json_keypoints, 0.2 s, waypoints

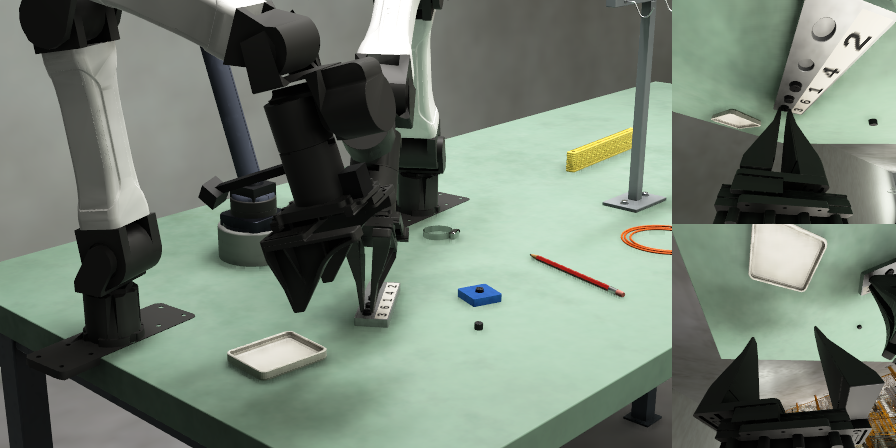R 308 -239 951, 26 13 -96, -31 95 4, 75. L 265 -90 874, 27 -47 -84, 86 52 -2, 9. Camera 1009 -1049 1369, -60 73 -31, 77 63 -1
{"right": {"points": [277.1, -255.0, 1065.7, 323.1, -284.5, 948.7, 293.4, -194.3, 952.9]}, "left": {"points": [232.7, -32.8, 974.7, 276.9, -82.2, 873.6, 252.3, -97.0, 874.2]}}

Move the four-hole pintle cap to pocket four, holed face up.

{"right": {"points": [277.0, -255.0, 1065.5, 322.9, -284.4, 948.6, 293.2, -194.3, 952.8]}, "left": {"points": [232.6, -32.7, 974.6, 273.1, -84.2, 873.6, 255.9, -94.6, 873.9]}}
